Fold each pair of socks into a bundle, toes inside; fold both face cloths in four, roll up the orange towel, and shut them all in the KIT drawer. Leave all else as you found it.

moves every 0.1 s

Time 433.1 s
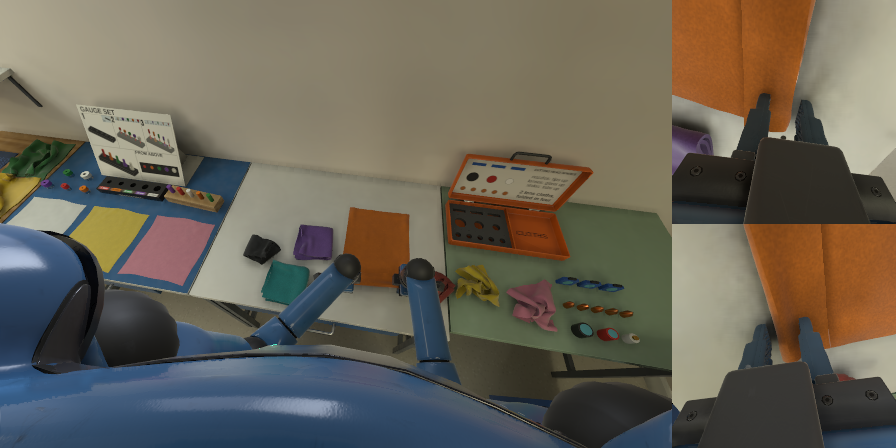C558 R556720322502599515509485598031e554652234 L507720325501599515492515401029e452652258 E510558

R501500503498500500488 L501500503498500500490
R500500502498500500500
R500500502498500500492 L500500502498500500487
R500500502498500500500 L499501502498500500500
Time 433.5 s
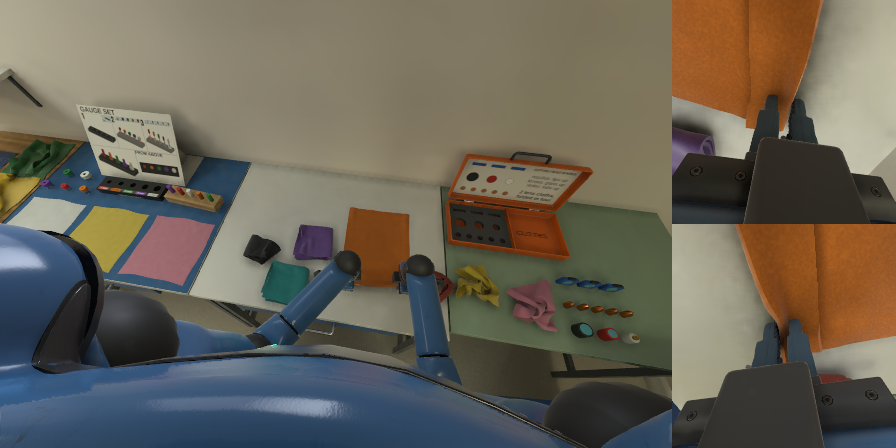C558 R556719323502599512509488599012e554652236 L508719326502599512492512401014e453652260 E510558

R501500502498500500496 L500501502498500501494
R501500502498500500500 L500500502498500501500
R501501503498500501497 L500501503498500500497
R500501503498500501500 L500502503498500500500
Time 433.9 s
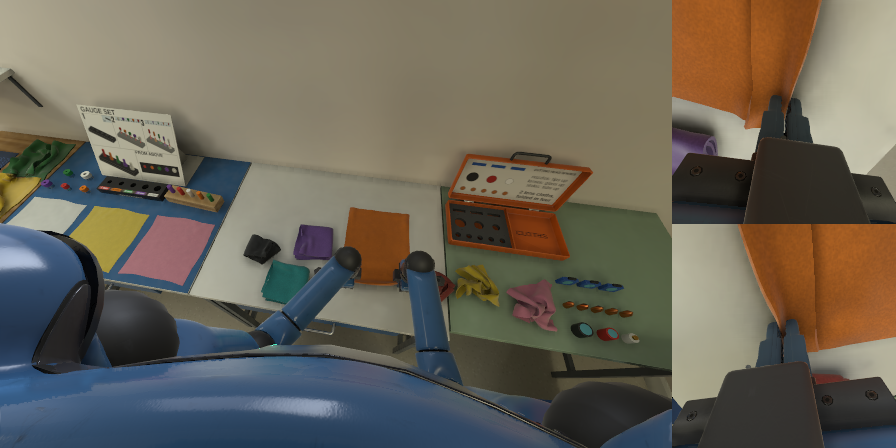C558 R557719324501600509509491599006e555652239 L508719327501600509492509401007e455652262 E510558

R500502502498500500500 L500503502498500500500
L500502502498500500500
R501502502499500500500
hold
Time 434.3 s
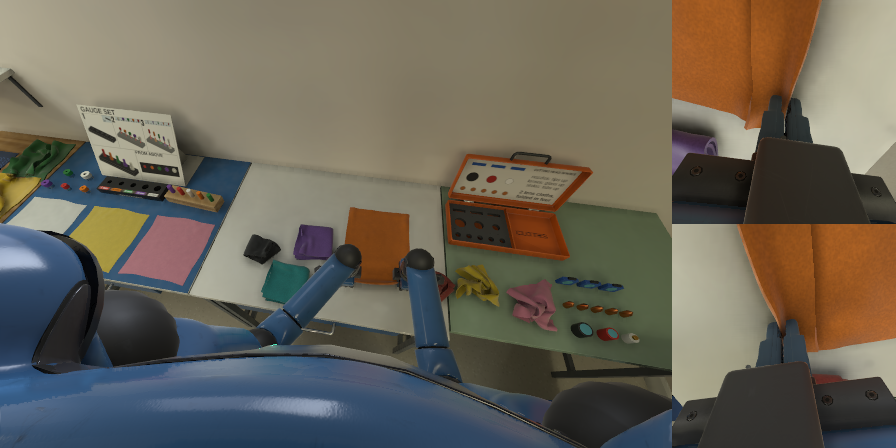C558 R557719324501600508509492599006e555652240 L508719327501600507492507401007e456652263 E510558

hold
hold
R500502498 L500503500
R499502496499500500500 L500503498499501500500
R499502492 L499502495
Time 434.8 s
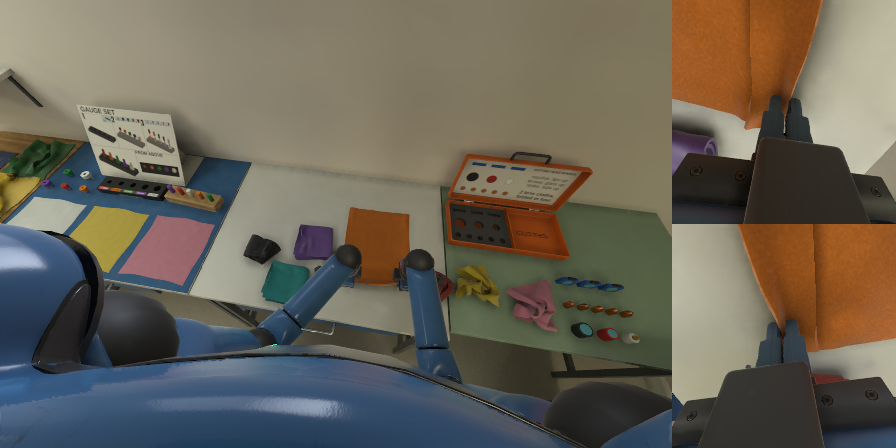C558 R557719323501600507509493599006e554652240 L508719327501600507491507401007e456652263 E510558

R498501489499500501500 L498502492
R498501487499501501500 L498502490499501500500
R498501487498501500500 L497501489498501501500
R498499488497501500500 L497500488496501501500
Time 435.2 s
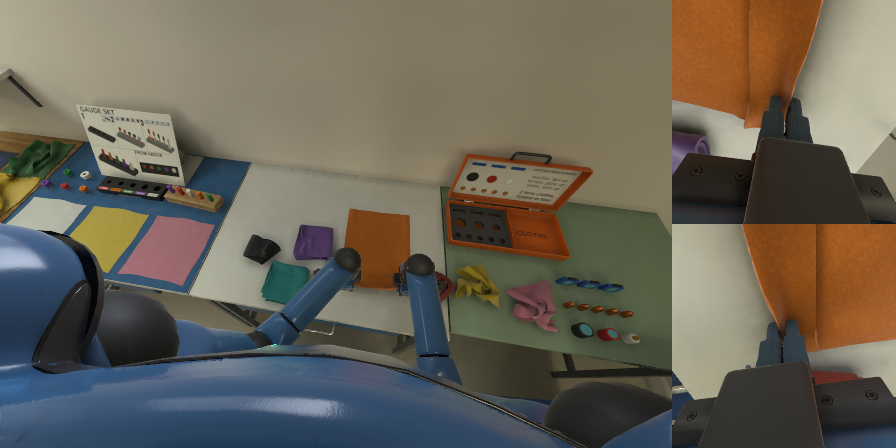C558 R556719319501600506510494599006e554652236 L507718323501600506490506401007e454652260 E510558

R498497490495501501500 L498498490495501500500
R499495495493501501490 L499495496494501501500
R500492500493501501500 L500492501493501501500
R501492504494501501500 L501492503493501500500
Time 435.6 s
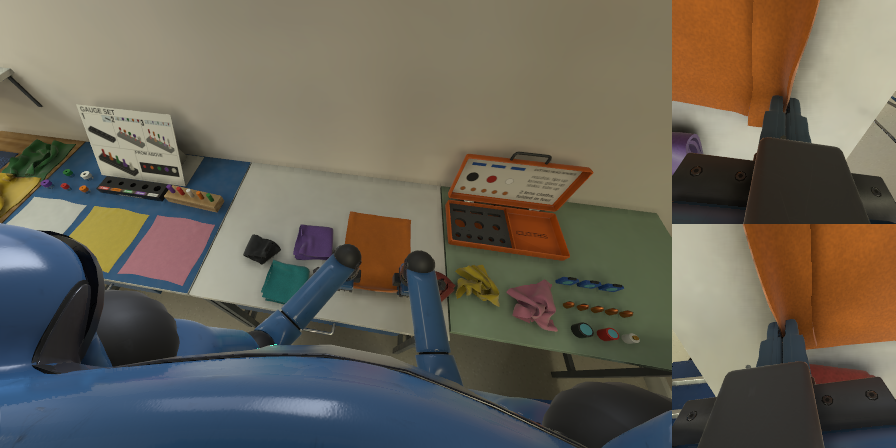C558 R555717316500600499511501599005e554652238 L507717321500600499489499401005e455652262 E510558

R501494505496501501500 L501494504495500500500
R500496502498500500500
R500498500
L500499500
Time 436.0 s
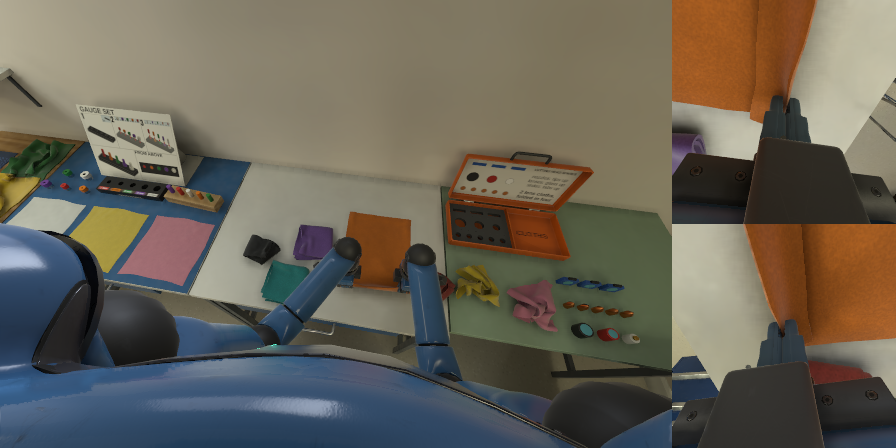C558 R555714317500600494512506599005e554652241 L507715322500600493489493401005e456651264 E510558

hold
hold
hold
R500499500498501500500 L500498501498501501500
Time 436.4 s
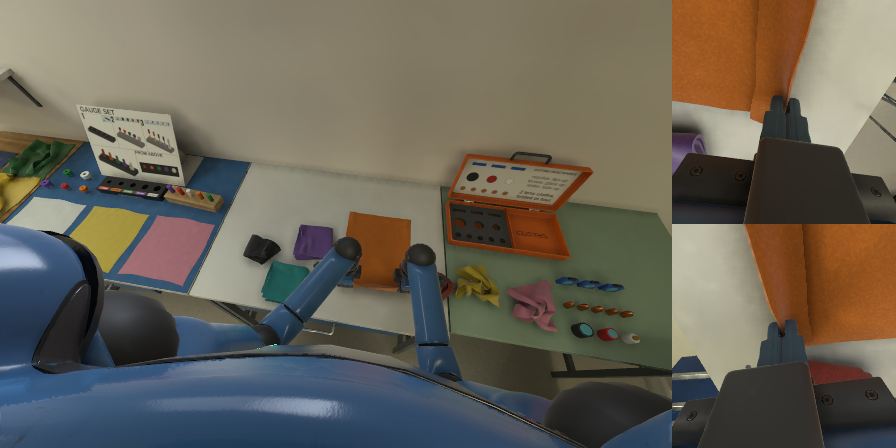C558 R555714317500600494512506599005e554652241 L507715322500600493489493401005e457651264 E510558

R500498501496501501500 L500496501496501501500
R501496502493501501500 L500494503494500501500
R501495502491501501500 L500493504492501501500
R501494503490501501500 L501492506491501501500
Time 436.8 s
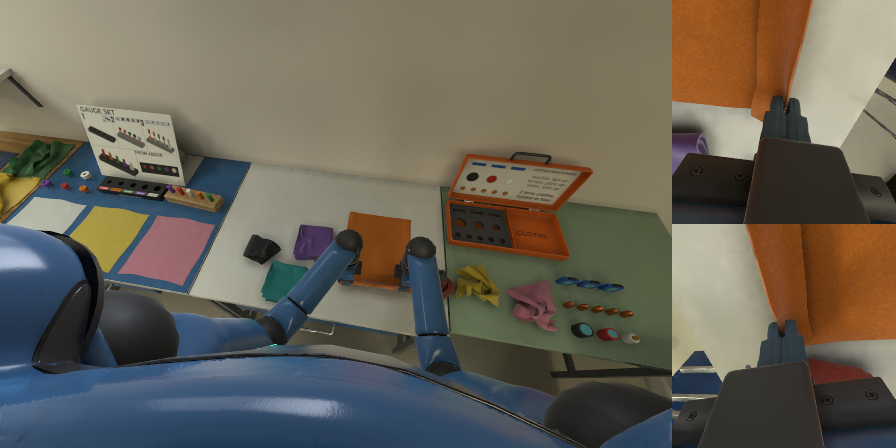C558 R556713318498599485513516598005e555651247 L507712323498599484487484402005e460650269 E510558

R502495504490501501500 L500493506490501501500
R502495504490500501500 L501493506490500501500
R501495504491500501500 L501494506491500502500
R501496504491500501500 L501495506491500502500
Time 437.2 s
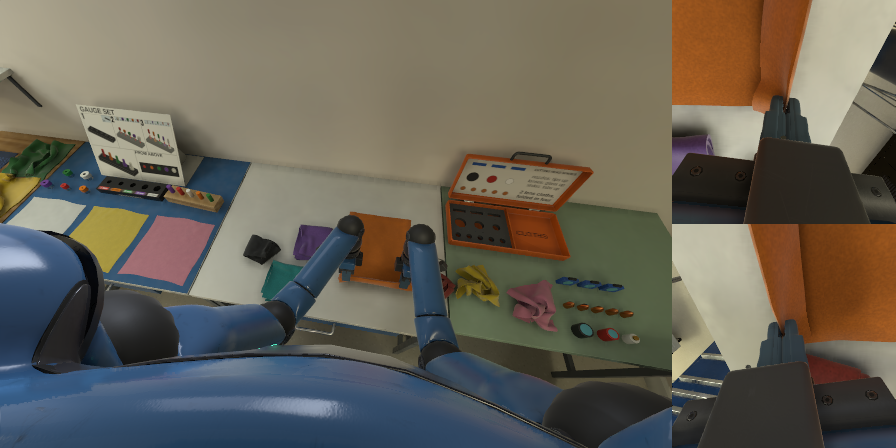C558 R556711320496596471513530595005e555650257 L507709326496595470487470406005e465647278 E510558

R501496504491500502500 L501495507491500501500
R500497504492500501500 L501496506493500501500
R500498503495500501500 L500498504496500501500
L500499501
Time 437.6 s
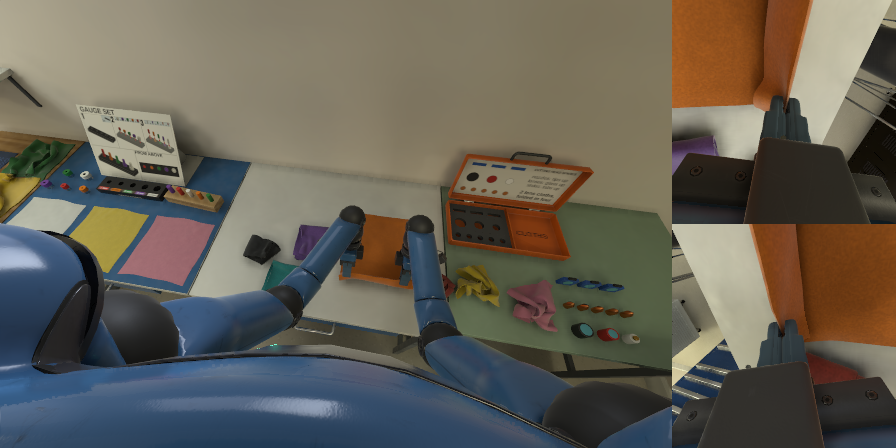C558 R556710321495592461513540591005e556647265 L508708328495592460488460409005e468644285 E510558

R500499500499500500500
L500499499
hold
L500500500499500500500
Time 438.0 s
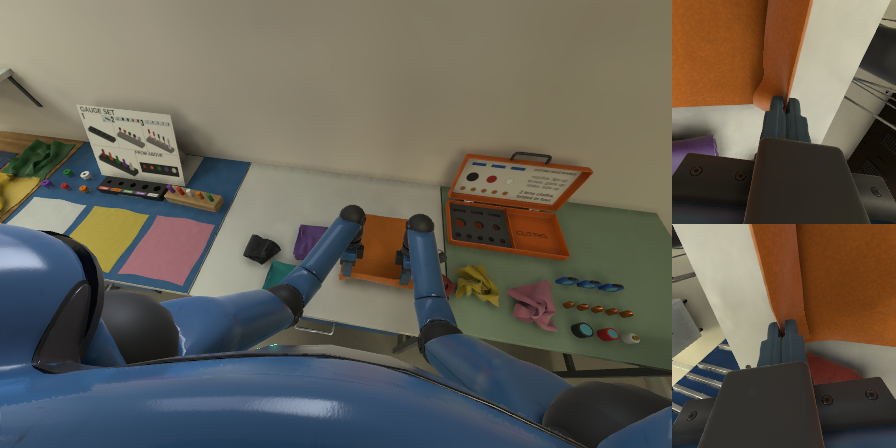C558 R556710322495591460513541590005e556647266 L508708329495591460488460409004e468644285 E510558

R501501501 L500501502
R501501502498500500500 L501501504499501500500
R501502505497501500500 L501502506498501501500
R501503506496501500500 L501503508496501501500
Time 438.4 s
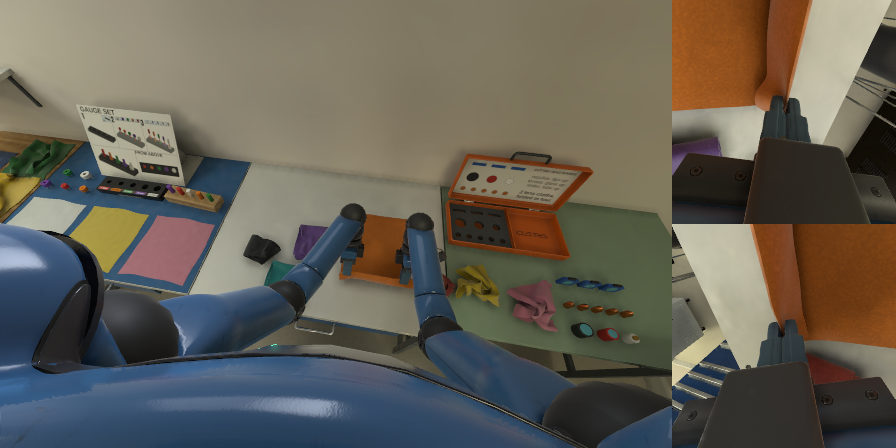C558 R557710323494590458513543589005e556646269 L508708330494590458487457410004e470643288 E510558

R501503507496501501500 L501504509496501500500
R501503507497501501500 L502504510497501500500
R501504506498500500500 L502505510498500501500
R501504505498500500500 L501506509498500501500
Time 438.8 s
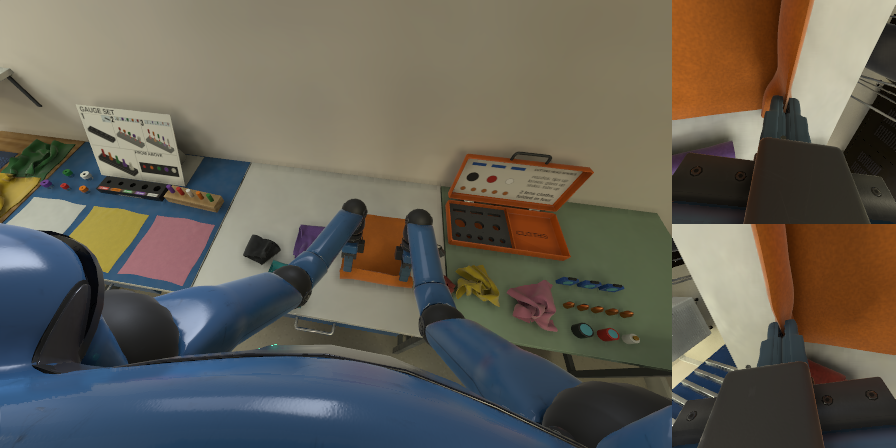C558 R557712325493588454514547587005e557643275 L509711334493588453487452413004e473638295 E510558

R501504504 L501507508
R501505505499500500500 L502507508
R501506504 L501507507500500500500
R501506504 L501507506
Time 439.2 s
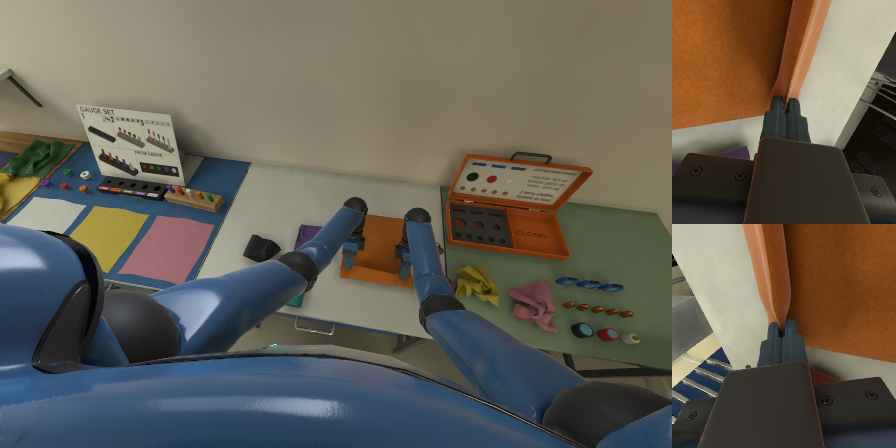C558 R557714328493587452514548586005e557641279 L509713337492587452487451414004e476633302 E510558

R501504503 L501506505
R501503502 L500504503
L500502501
hold
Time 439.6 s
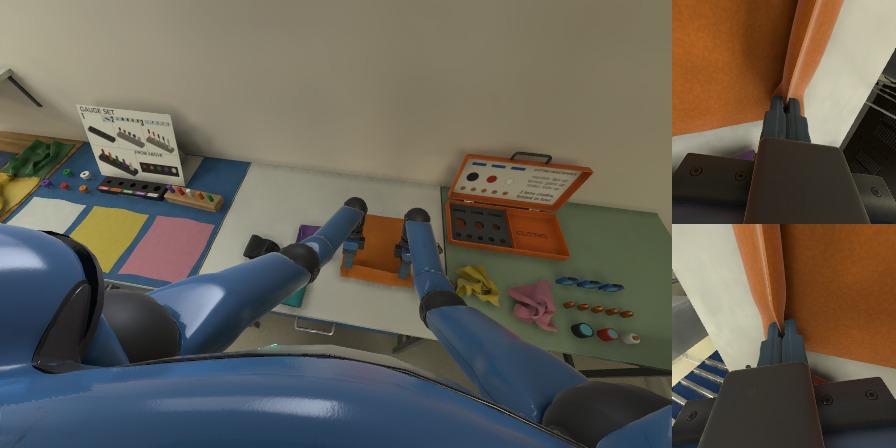C558 R558716329493588452514548586005e557640281 L510716339493587452487451414005e478630305 E510558

hold
hold
R500500501501500500510 L500501502501500500503
R500501503502501500516 L500501503502500499516
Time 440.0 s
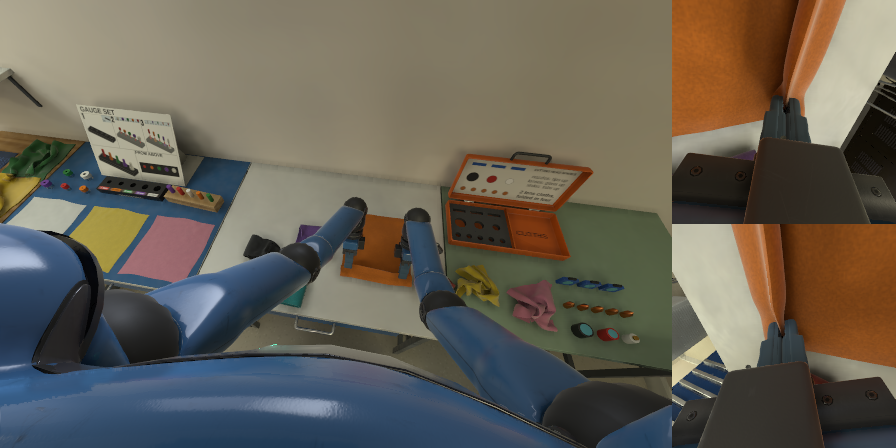C558 R558716329493588453514547587005e557640281 L510716340493588453487452413005e478630305 E510558

R501501505503501500500 L501501505503501499500
R502500508505501500519 L501501507505502499523
R503498510507502500500 L501499509507500497500
R503496510509502502505 L500497508508499495504
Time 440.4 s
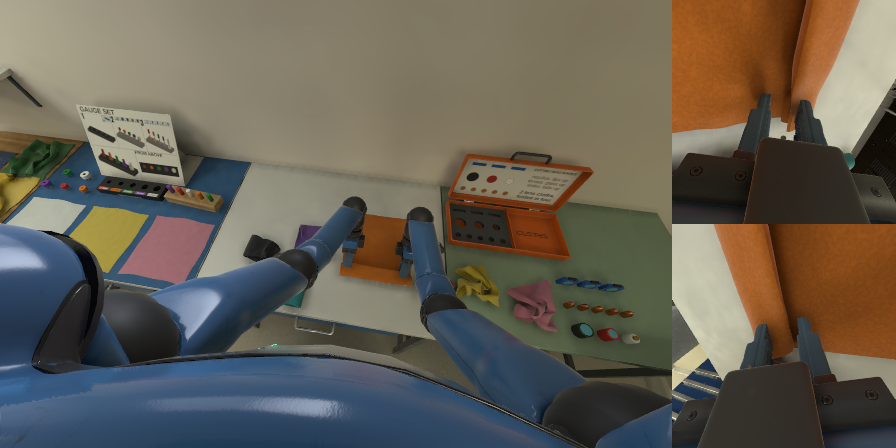C558 R559716333491592461516540590034e557641279 L510716343496592460485460410032e476633302 E510558

R502494506510502502500 L499494506509499495500
R502492503510501501500 L498492503509499495500
R502491500510501501500 L498491499509499495500
R501490497511501501504 L499491497509499495504
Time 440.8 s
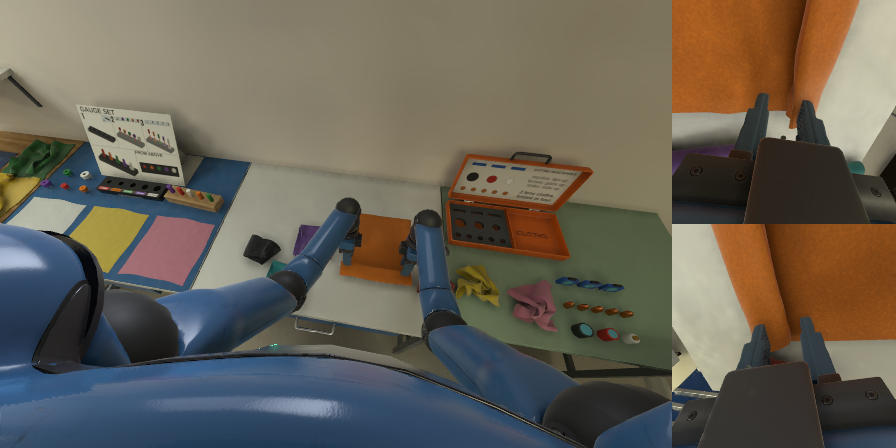C558 R560713334489596475517527595034e558645271 L510713344502596472484473405032e470641292 E510558

R500490496511500501500 L499492496509499496500
R499491495510500501500 L499492496509499496500
R500494495509501501500 L499494496509500496500
R500497494509500500500 L498496495508500497500
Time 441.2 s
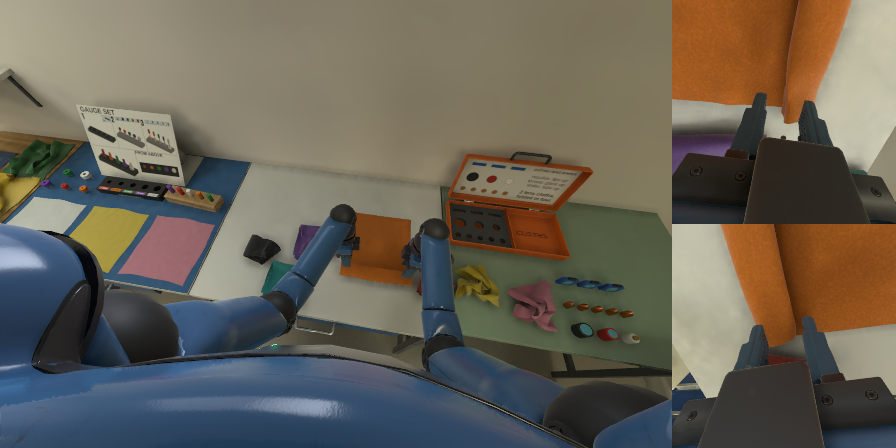C558 R560709332487599492517510598038e557649259 L509709342510599487483489402036e464646281 E510558

R500498493508500500500 L498497494508500497500
R499498492508500500500 L498497494508500497503
R499498491508500501500 L498497493508500497500
R499498490508500501500 L498497492507500497500
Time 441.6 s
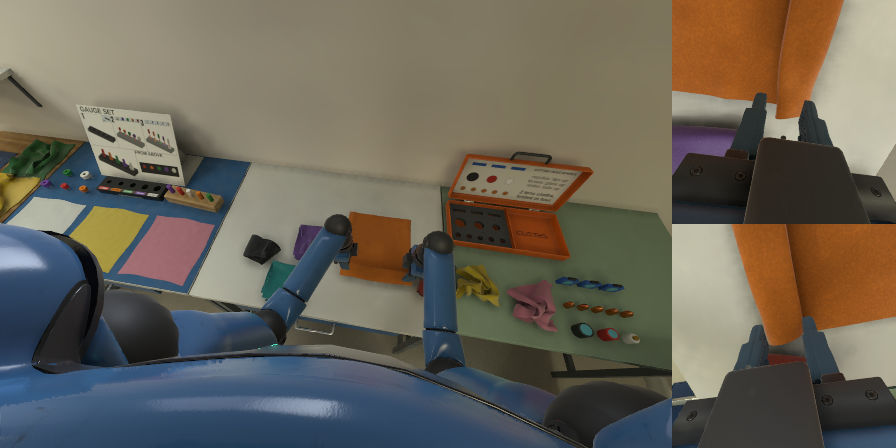C558 R559708328487599504517498598038e556651248 L508708339514599500483502401036e459650272 E510558

R499498491507500500500 L498498493506500497500
R499499492506500500500 L499499494505500497500
R499500494504500500500 L499500495504500498500
R499500496502500500500
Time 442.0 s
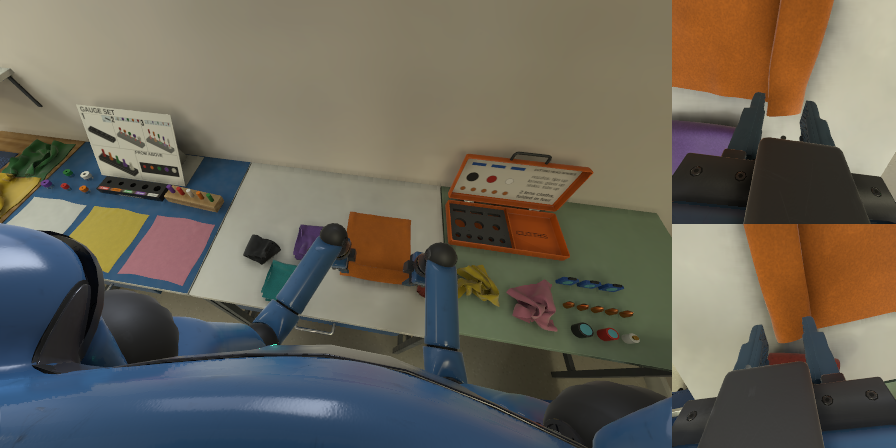C558 R559707325487598512517490598038e555652240 L507707337517598507483509402039e455651265 E510558

R500500499501500500500 L500500499501500500500
R500500500 L500500500
R500500500
hold
L500500499500500500497
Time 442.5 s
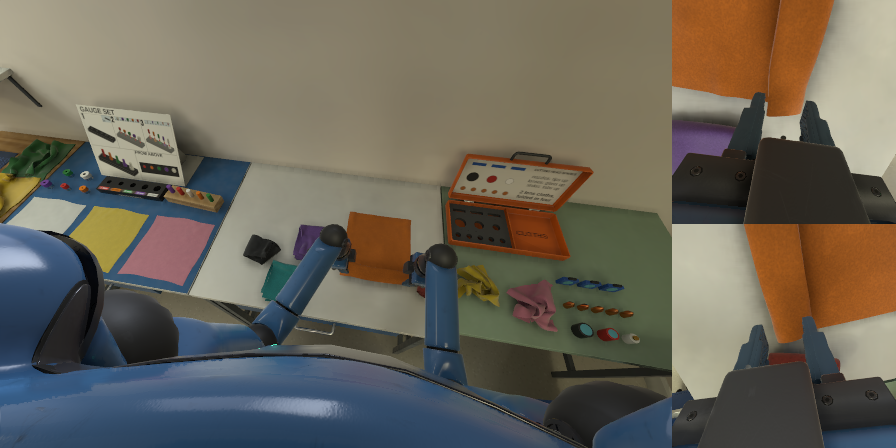C558 R559707325487598513517490598038e555652239 L507707337517598507483510402039e455651265 E510558

R498501499501500498500 L501501497501500502497
R497502498501501496496 L502502494502500503495
R495504497501501494500 L504504491504499505500
R495505497501501492494 L504506490505498508500
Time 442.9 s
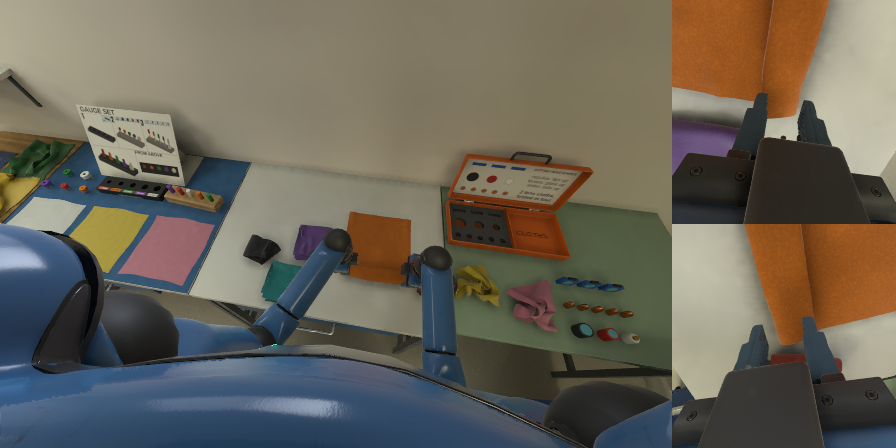C558 R558709324492599514517488598038e554652236 L508709334512599510483512402034e455651263 E510558

R496507497502501491500 L504507492504499508500
R498509498502501493500 L502508496503500506500
R500511500501500496500 L500511499502500503500
R500513501 L500513500501499501497
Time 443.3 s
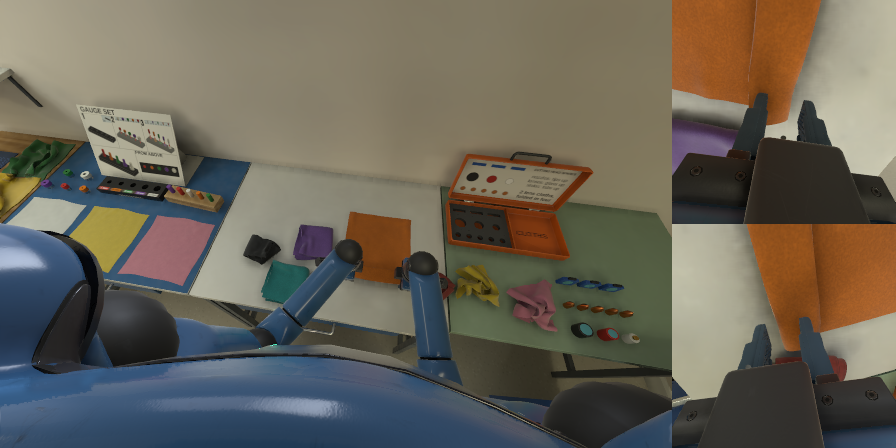C558 R557713324503599516517484597032e554652234 L509713332503599516483516403034e455652262 E510558

R500514502 L500514501
R500514503 L501514503
R501512503 L500512503
R501508502 L500509502
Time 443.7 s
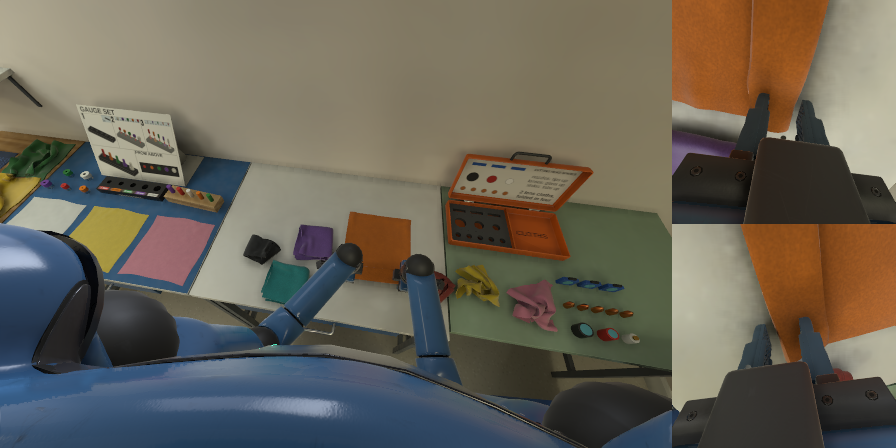C558 R557719325503599516517484597032e554652236 L510719333503599516484516403031e456651263 E510558

R500504501 L500505501
hold
R500502500499500500500
hold
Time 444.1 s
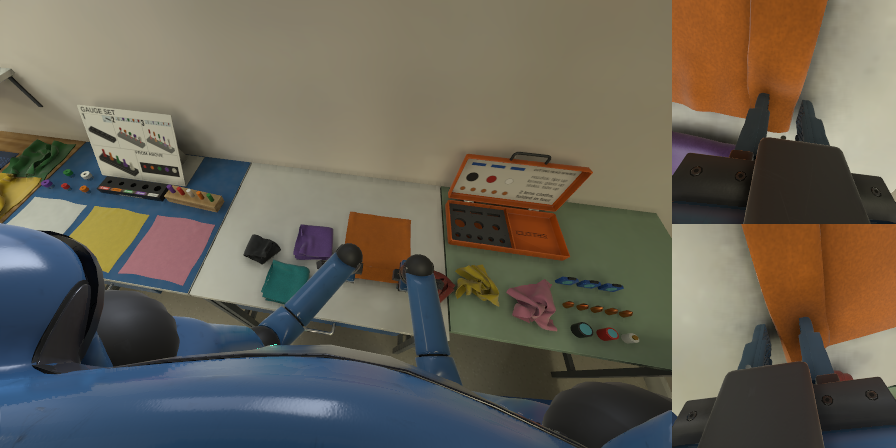C558 R557719326503599517517483597032e554652237 L510719334503599517484517403031e457651264 E510558

R500502500499500500497 L499503500499500500497
R500502501 L499503501
R500501502499500500493 L500503502498500500493
R500502501498500500500 L500503502497500501500
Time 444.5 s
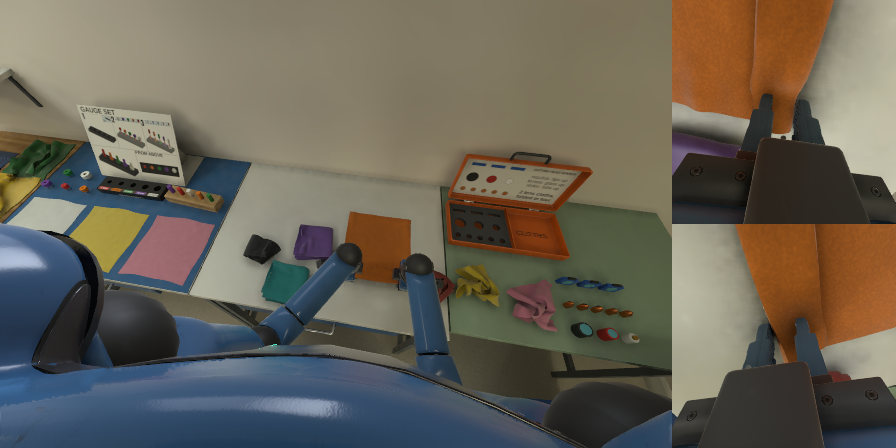C558 R557719326503599516517483597025e554652237 L510719334503599517484517403024e457651265 E510558

R501502502498500501496 L499503501497500501495
R501501503498500501500 L499503502
R500501502497500500492 L499503502497500501493
R500502502 L500503502
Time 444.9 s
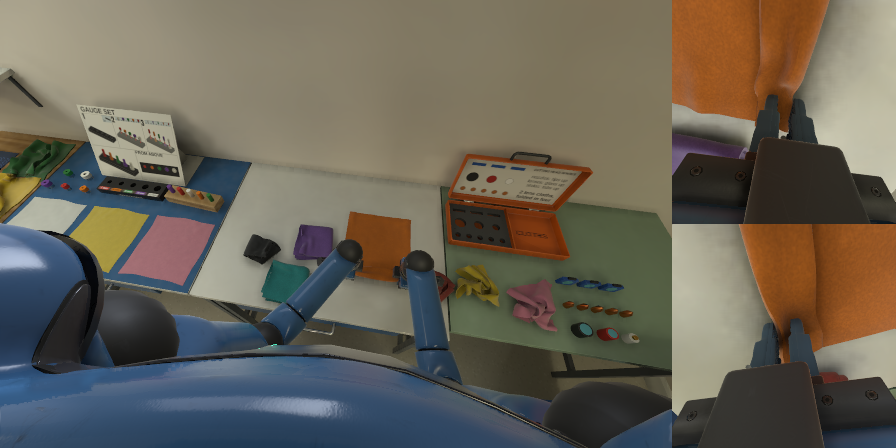C558 R557719327502599514517486598015e554652240 L510719335503599514484514402014e458651266 E510558

R501502502498500500495 L500503501497500501495
R501501502498500501500 L500503502
R501502503498500501495 L499504502497500500497
R501502503497500500500
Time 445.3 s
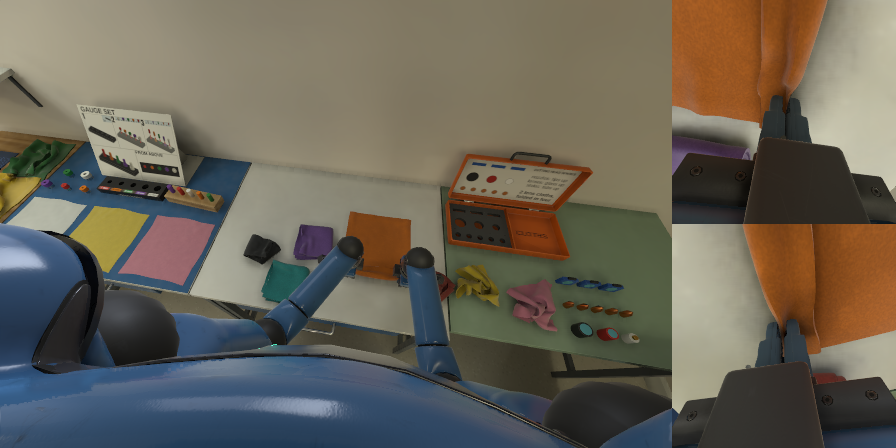C558 R557719328502599512517488598007e555652242 L510719336502599511483512402005e459650268 E510558

L499503501498500501500
R501502502498500500500 L499503501498500501500
L499504502498500501500
L500503501498500501490
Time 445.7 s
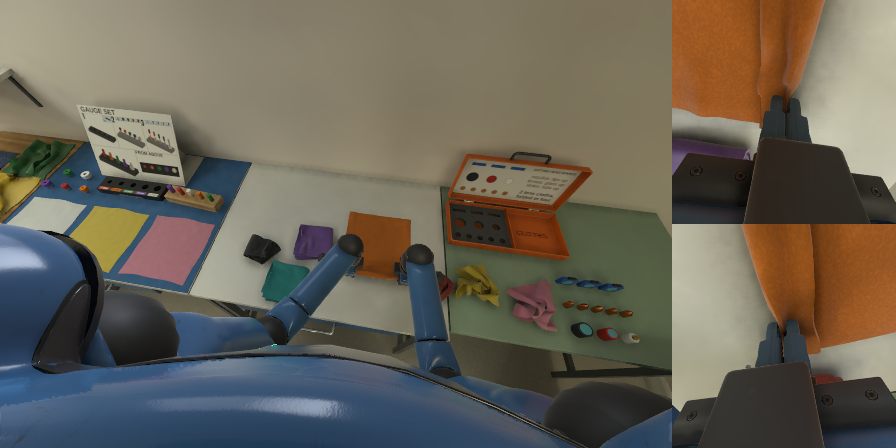C558 R557719328502600509517491598007e555652244 L510719337502600509483509402005e460650270 E510558

hold
hold
R500502499 L499503499
R500501498499500501500 L499502498499500500500
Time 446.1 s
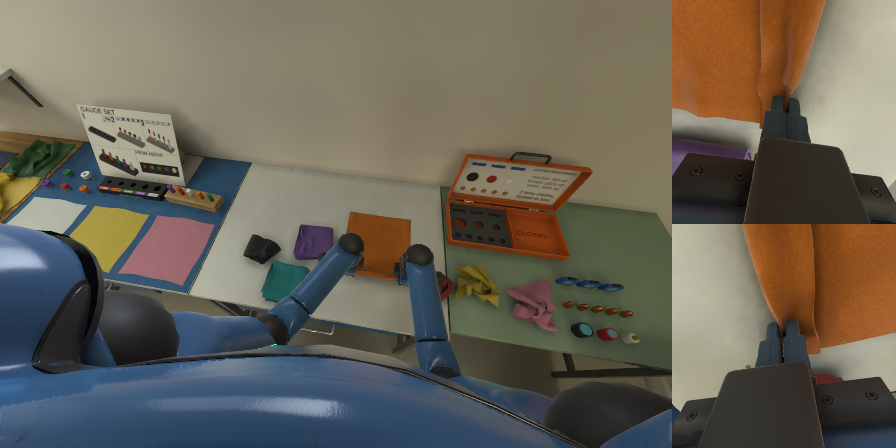C558 R557719328502600509517491598007e555652244 L510718336502600508483508402004e460650270 E510558

R500500496498500501500 L499501496498500500500
R499499493497501500500 L498500493497500501500
R498499489 L497500489
R498499486498500500500 L497500486498500500500
